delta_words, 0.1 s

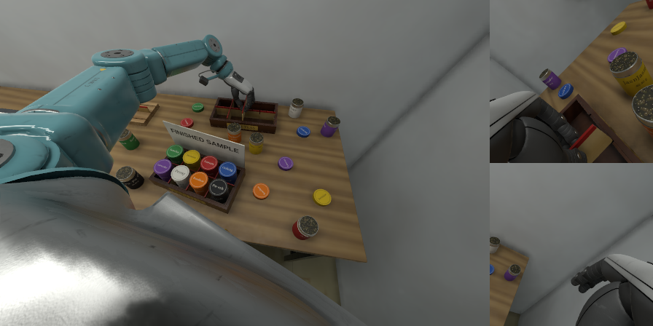R 318 54 185, 0 100 0, 52 0 85, 96, tips 15 -12 123, 21 106 124, 4 106 125. L -4 430 545, 7 100 -2, -97 7 22, 0, tips 15 -41 124, 21 -54 125, 4 -53 125. Base. Head 31 57. Camera 509, 0 84 55, 100 0 0

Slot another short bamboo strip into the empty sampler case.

Rt500500500 L down 2 tipaway 1t501487495i499508497m501505498 E500499
